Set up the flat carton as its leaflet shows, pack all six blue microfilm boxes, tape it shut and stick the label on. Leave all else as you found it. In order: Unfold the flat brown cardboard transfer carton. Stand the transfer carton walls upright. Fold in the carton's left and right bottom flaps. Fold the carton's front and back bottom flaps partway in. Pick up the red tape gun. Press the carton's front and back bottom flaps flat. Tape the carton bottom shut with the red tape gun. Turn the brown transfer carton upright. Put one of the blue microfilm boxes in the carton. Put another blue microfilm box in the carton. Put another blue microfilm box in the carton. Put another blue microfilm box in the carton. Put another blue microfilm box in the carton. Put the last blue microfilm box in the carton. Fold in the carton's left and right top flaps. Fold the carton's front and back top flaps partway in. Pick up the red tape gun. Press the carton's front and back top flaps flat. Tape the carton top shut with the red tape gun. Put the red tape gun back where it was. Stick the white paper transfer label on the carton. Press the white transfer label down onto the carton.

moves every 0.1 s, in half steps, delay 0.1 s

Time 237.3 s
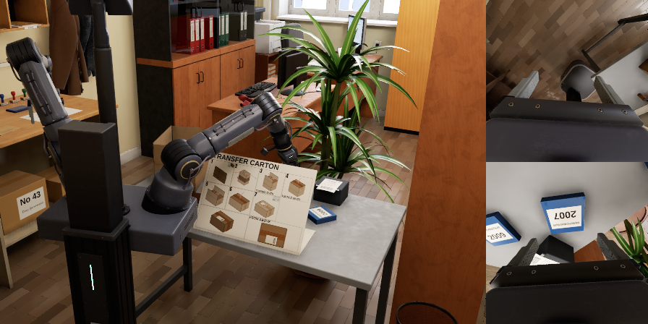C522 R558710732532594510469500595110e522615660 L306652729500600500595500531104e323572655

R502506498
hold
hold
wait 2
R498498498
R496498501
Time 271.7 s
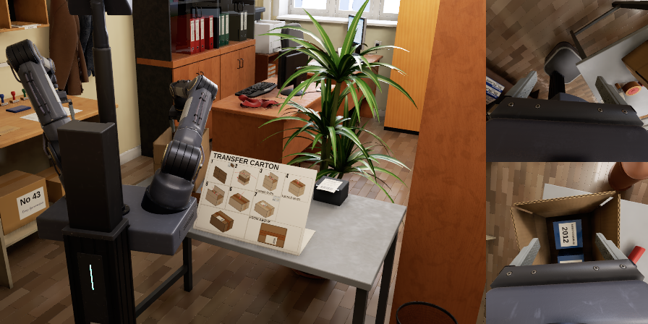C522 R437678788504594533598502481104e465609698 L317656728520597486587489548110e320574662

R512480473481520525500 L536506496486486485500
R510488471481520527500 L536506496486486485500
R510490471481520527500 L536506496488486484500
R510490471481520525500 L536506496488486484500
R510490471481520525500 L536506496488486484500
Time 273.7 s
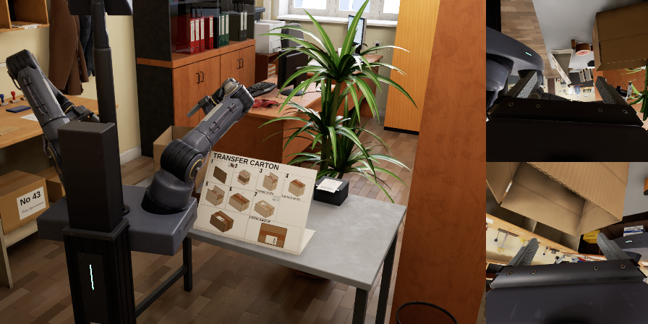C522 R447662762424565496530529409110e499615686 L355663728580554475538486591110e311586679

R511486477481520525500 L535504500488486484500
R509486477483520524500 L533504501488486484500
R511484477481520527500 L533504499488486484500
R512482479481518527500 L531504499489486486500
R514484478481520525500 L529504500489488486500
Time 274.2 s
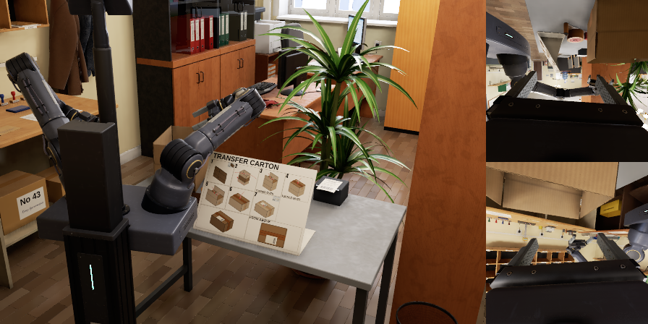C522 R450658756411545502506516402110e509616678 L364665728590539481524492597110e309589682

R512486479481520525500 L525504501489488486500
R511488483486516522500 L521502501491490490500
R508490488491510514500 L516502500494492491500e489514505
R504494491494506508500 L510500498
hold
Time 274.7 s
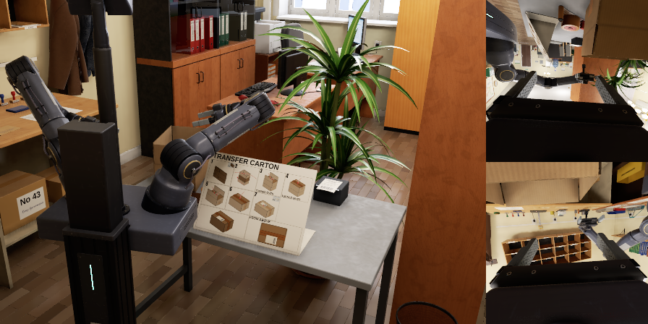C522 R453654752404527512488501401110e517617670 L371666729596527487513499599110e306592684

L500498498500500500500
hold
R500498498
R500498498
hold
R498498498
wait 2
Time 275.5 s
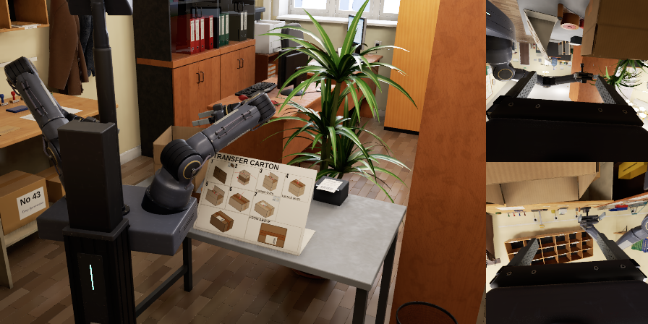C522 R453654752404526512487499401110e517617669 L371666729596526488513500599110e306593684

hold
B500502499
B498506495
B496513490
B493520484
B492526479
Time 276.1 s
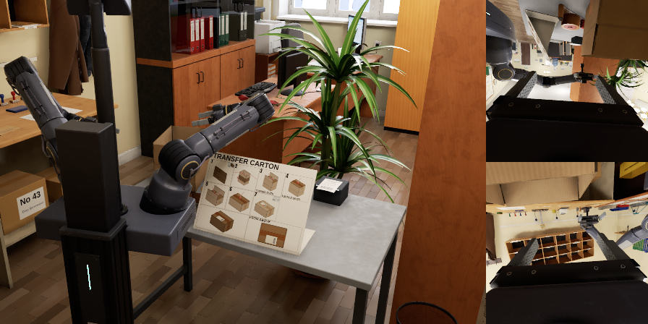C522 R452654751404525514486499401110e515617667 L370666729595526486514500599110e304593685

B490533474
B488539470
L496500499 B487545465
B486550461
B485554458
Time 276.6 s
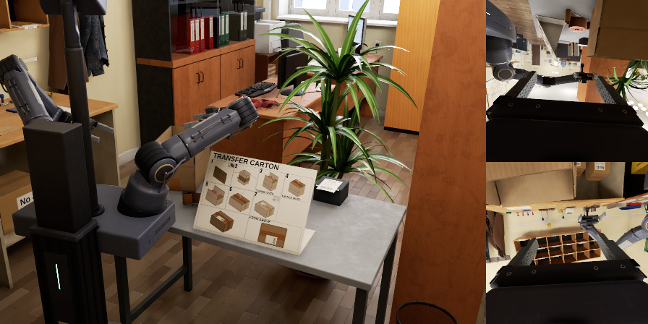C522 R445654743406526524475500403110e499617654 L361666731594526476525500597110e291593694

B483558454
B483560453
B483564450
B482566448
B481568446
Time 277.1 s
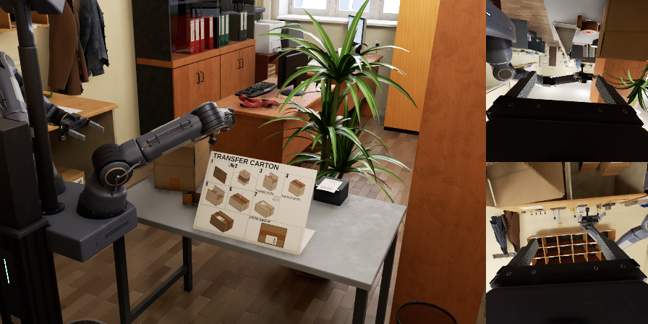C522 R433654732412526540459500409110e470617635 L348666735588526460541500591110e273593711

B481568447
B481568447
B482568447
B482566448
B482564450
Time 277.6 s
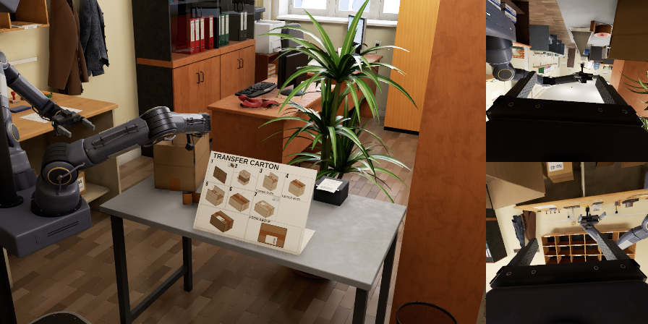C522 R416654723422526557441500419110e432617620 L333666743578526443559500581110e255593735

B483562451
B484557455
B485552459
B486547463
B487544465
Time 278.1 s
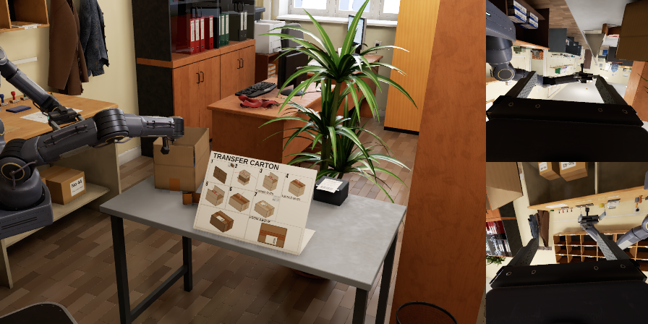C522 R401654718433526569428499430110e398617613 L323666752567526431572500570110e244593758

B489537471
B491531476
B493524481
B494518485
B496512490
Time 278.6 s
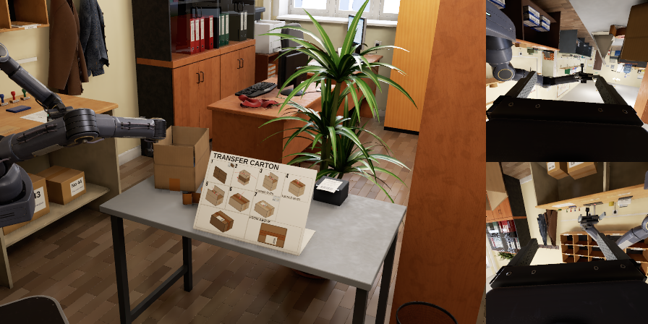C522 R390654716441526577420499439110e377617613 L317666759559526423580500561110e239593773

hold
B502504497
B506508493
B510514486
B513520480
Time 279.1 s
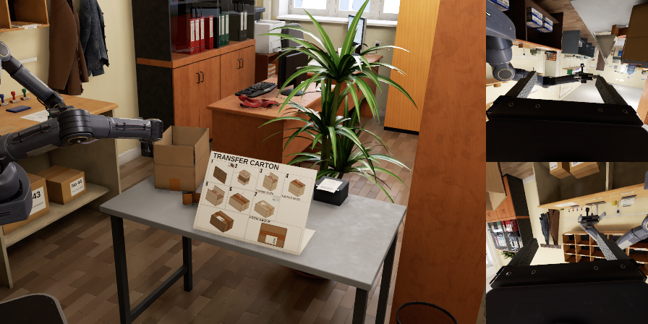C522 R390654716444525579419500442110e373617613 L317666760556526422581500558110e240593778

B518527474
B522532469
B526536464
B529541459
B532545456
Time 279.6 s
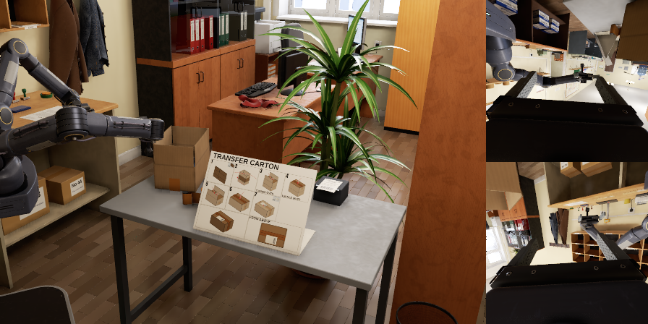C522 R396654721452526584413500451110e369618620 L328666772548526416587500550110e254593797

B535549452
B537552449
B538553447
B540555445
B541555444
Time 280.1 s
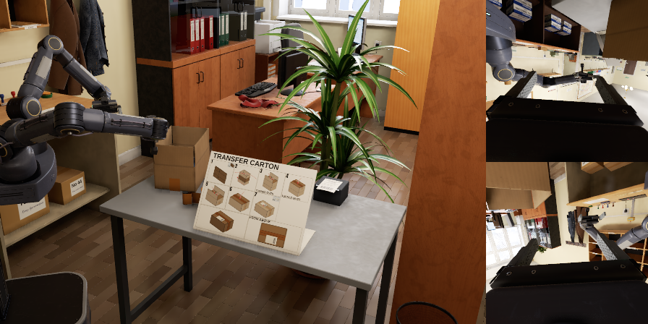C522 R408654727469526591405499468110e362617633 L352666791531526409595500532110e283593829

B541556443
B541556444
B540556445
B539554446
B538552448
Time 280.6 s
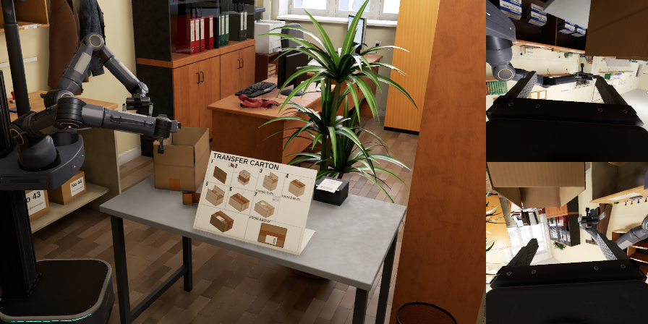C522 R423654732489526596401499489110e358617649 L382666806511526404599500511110e323593858

B536550450
B533546454
B530543458
B528539461
B524535466
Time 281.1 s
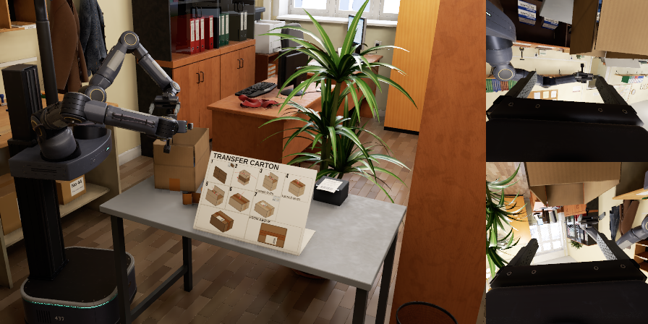C522 R437654732507526596400499508110e358617664 L410666813493526404600500492110e362593875

B520529472
B515523478
B512517483
B508511489
B504505495
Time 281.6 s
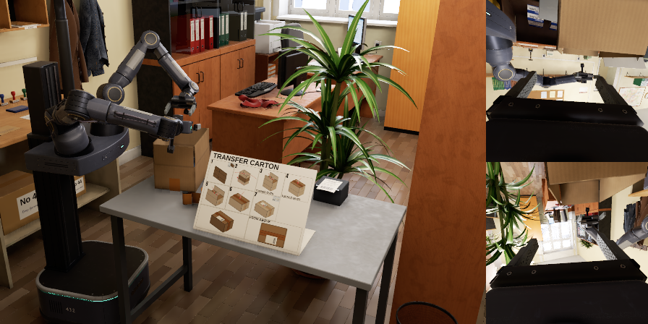C522 R444654732517526595402499518110e359617671 L426666815483526405598500482110e384593881

hold
hold
hold
hold
hold
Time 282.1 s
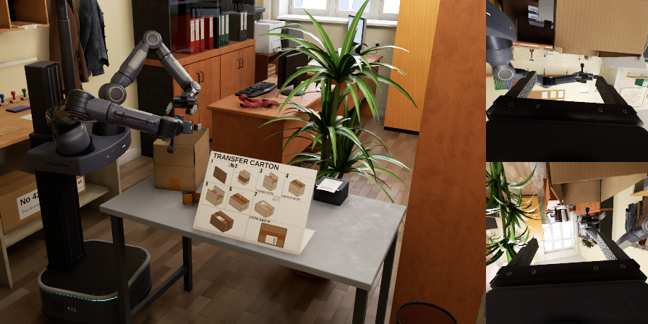C522 R445654731518526595402500519110e359617672 L427666814482526405598500482110e386593882

hold
R496520499 L497514503
R495544497 L497532505
R497568497 L497546505
R497582495 L497554507
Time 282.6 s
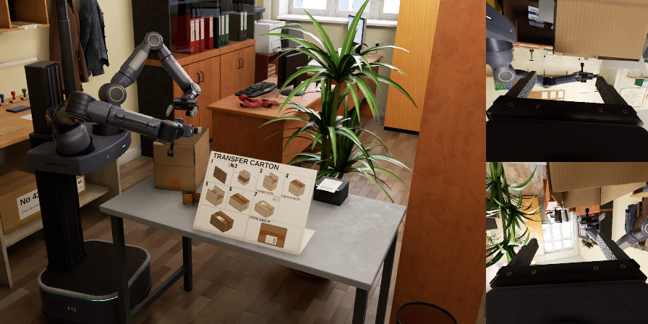C522 R445659731518526595402499518110e360620671 L427670815482526405598500482110e388595883

R495588495 L496560509
R495586495 L495560507500498500500
R495590495500498500500 L495562505
R495586497e516562496 L494556501
R498568509 L494544493
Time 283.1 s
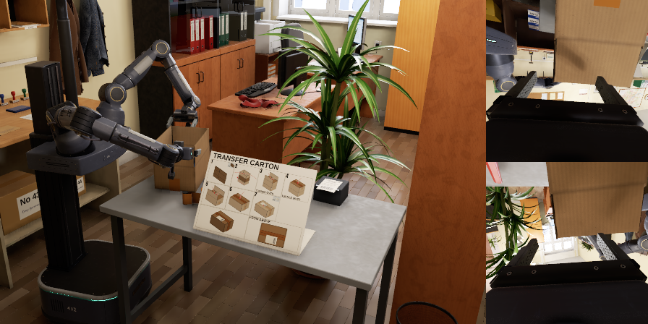C522 R444680730518525595402500518110e364633669 L427684817483526405598500482110e395606887

R498544517 L493530487
R499520513 L494516491
hold
R498498500
R498498500
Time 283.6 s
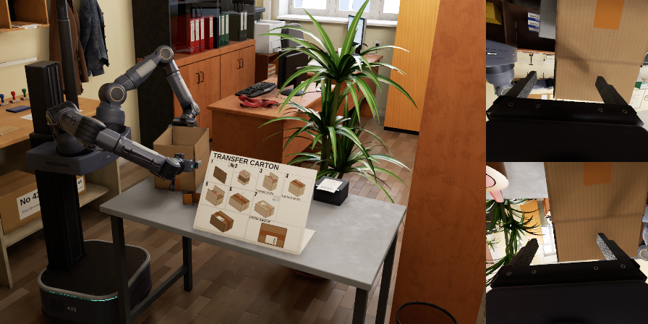C522 R444694732517525595402499517110e366641669 L426694815483526405598500482110e399611888

R499498504 L499498496
R501498520 L497498478
R503496538498502498500 L495496460
R502486545497500495500 L492486457501500504500
R503476540498498490500 L492478463502498508500
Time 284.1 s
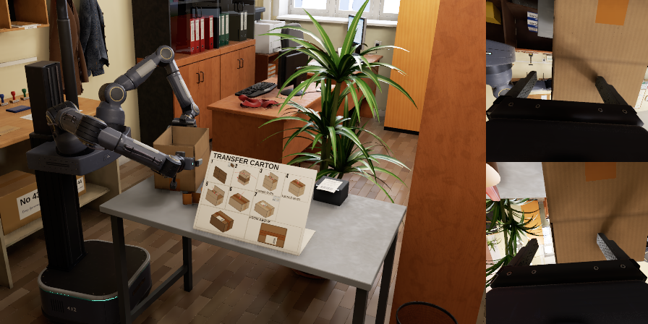C522 R445694738518526595402500518110e367640670 L425693809483526405598501482110e400611886

R504482534499496486500 L491484467503496512500
R505494532498494480500 L491496469502496518500
R504502528499494476500 L489504472501496524500
R503508522498494472500 L491508479502496528500
R502512516495496470500 L493512487503496530500
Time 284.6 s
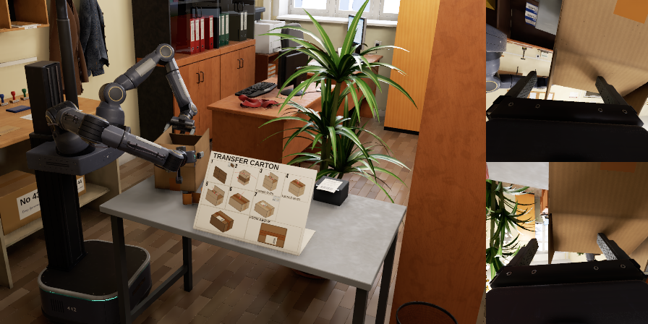C522 R445691745516526595402518511110e369639672 L425691802485526405598517489110e401609883

R500518508493498471500 L496514493505496532500
R495524503493496469500 L501520496508496533500
R494530499492494465500e487534489 L504526499508494535500
R493528495491494467500 L504526501509492533500
R492520492490494474493 L505520505509492529492
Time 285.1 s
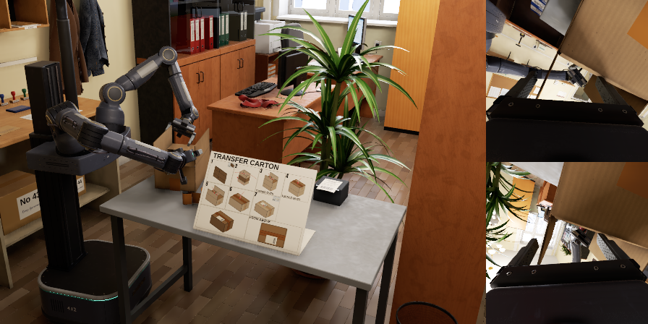C522 R445694748517524596408540506109e368645670 L425694800483524405592539493110e405612880

R490514492490494476500 L507514505508492525500
R486516493491494477481 L511516504509494523481
R486516491491496479500 L515518505509494523500
R490516490491496479484 L511516504507494523482
R484518491491496479500 L513518503507494523500
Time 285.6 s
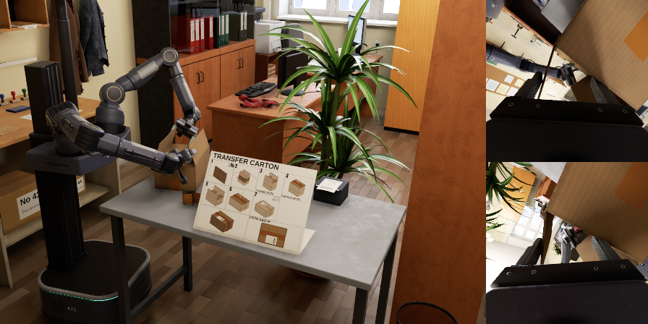C522 R441695749517524596416555501085e365647668 L429695799483525405584554499085e407612877

R488518491494498481487 L509518504507496521487
R486520491495496485500 L511520504506494517500
R490518490493498487490 L509520504504496516487
R486522491493498487490 L513522505505496515500
R486520491493496485490 L511520504506496517490
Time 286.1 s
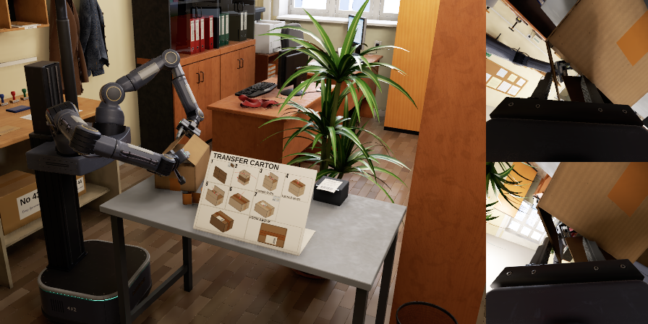C522 R437697749518524595422563498056e362648667 L432697799482525405578562502053e409614876

R484522491492494481490 L515520503507492521490
R486518491490494476493 L511518504508492525497
R484520491490492476500 L513518503508492525500
R486520491490492476490 L515518501508492525490
R486522491492494481500 L515520503509492521500
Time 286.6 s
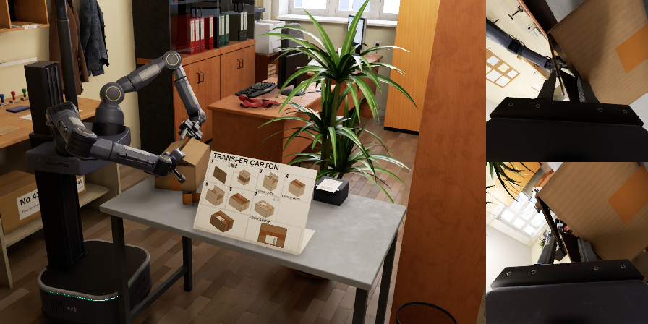C522 R434698749517524595435576493033e359651665 L435698799482524405566575507033e411616874

R490520490493496489500 L509518502507496513500
R491520490495498495500 L509518502506496507500
hold
hold
hold
R500500498500500500500 L500500498500500500500
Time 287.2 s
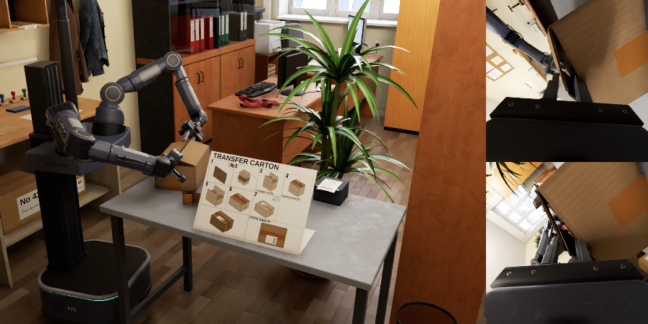C522 R433698749518523596442581491028e358653664 L436698799482524405558581510027e412616872

hold
R500504498
hold
hold
R494520493492500502500 L504516499503498497500
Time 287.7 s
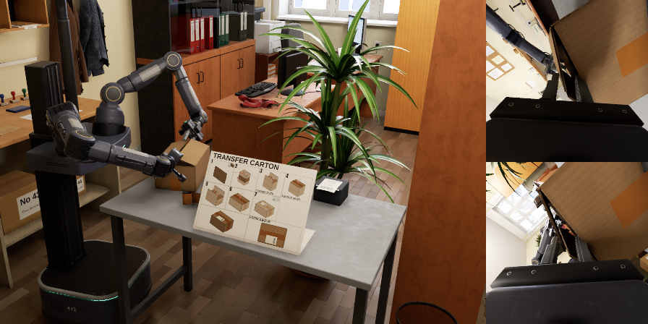C522 R433697749518522596442581492030e357653664 L436698799482524405558581509029e412616872

R491532488490500502500 L506526501505498497500
R493532487 L507528503
L507524503506498499500
R493526489493500504500
hold
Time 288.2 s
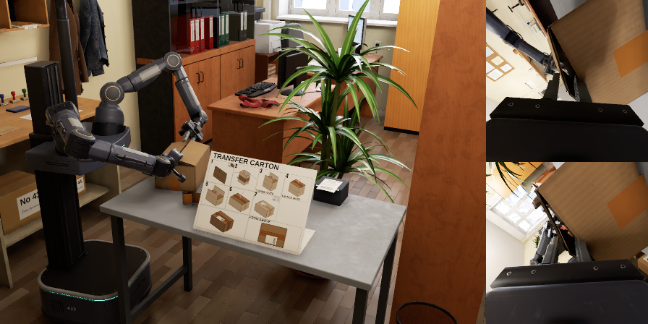C522 R433699749518524595443581490027e358653664 L436699799482524405559580509026e413617872

hold
R500516490495500503521 L500512502504498499521
R504504491495500503540 L496502499504498499540
R508492492495500503540 L489488498504498499540
R512478491496500501540 L485474499504500499540
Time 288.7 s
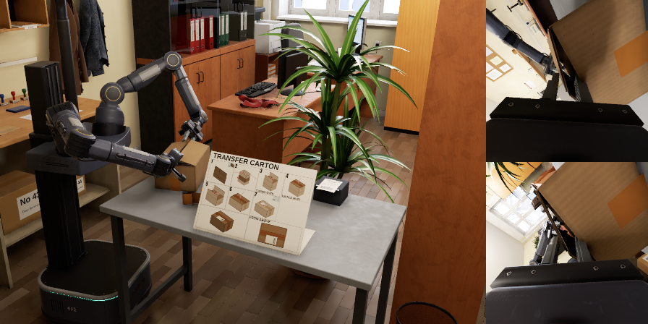C522 R433698749517525595442581489030e358651664 L436698799483525405559580510029e412616872

R512462491496500499540 L487462505504500499540
R509452484496500501540 L491452514502498500531
R497454460498500500532 L499454541
R490458439500500500472 L505462567502500498524
R491466441498502500500 L505470558
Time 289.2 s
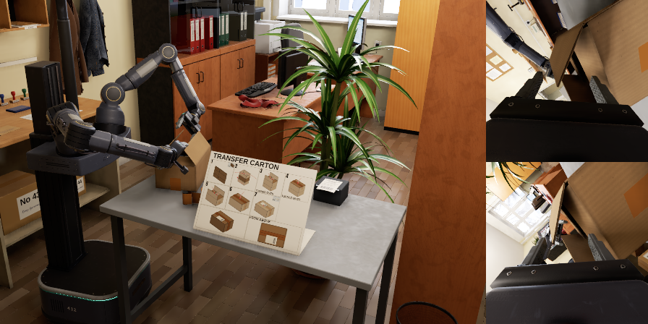C522 R436689746517527595441580488077e357643664 L434689800483526405558580512088e405605873

R500470455497504503500 L504474538502502498500
R517484478496512511500 L503480522505506493500
R536496494494522520500e508476508 L501484514508508488500
R544502504491526523500e518472514 L502488508509510484500
R543502509489526523500 L502490502510512481500
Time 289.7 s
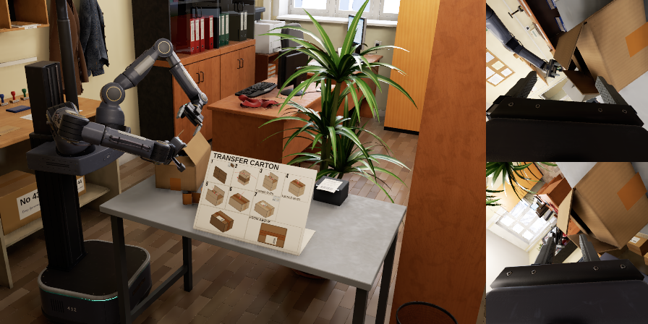C522 R439682735524532592434574491042e354635664 L436681812481531407563576513110e400600874

R545504508489526523500 L502492500512512481500
R543504507491524523500 L500492498512512481500
R542504505491524523500 L502492498512512481500
R540504505489526523500 L502492498512512481500
R541504507489526523500 L502494498510512481500
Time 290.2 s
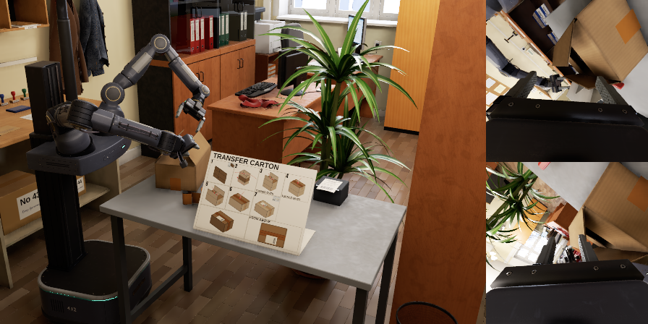C522 R452683736535547581418557503042e361624671 L437679812478544413577562512110e397594871

R540504505489526523500 L502492498510514481500
R540506503488524521500 L502492500512512481500
R538506506490526521500 L502492500512512479500
R536510504491526523500 L502492498512512481500
R533514503489524523500 L502492498512512481500
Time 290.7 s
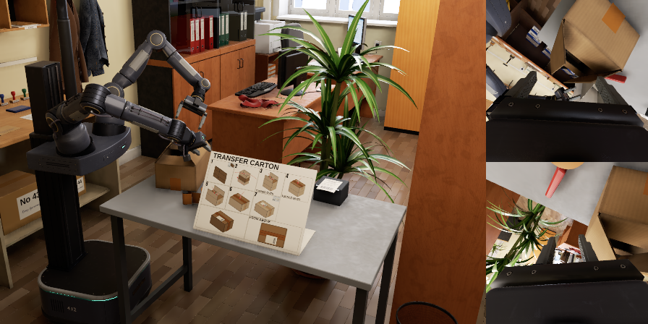C522 R464685738541563566410539519042e371614683 L438677812477558421589545508110e394590868

R531520503489524523500 L502492498512512481500
R530524504491526523500 L502492500512512481500
R527528502489526523500 L502490500512514481500
R525532501489526523500 L503490497510512481500
R525532502491526523500 L503490497510512481500
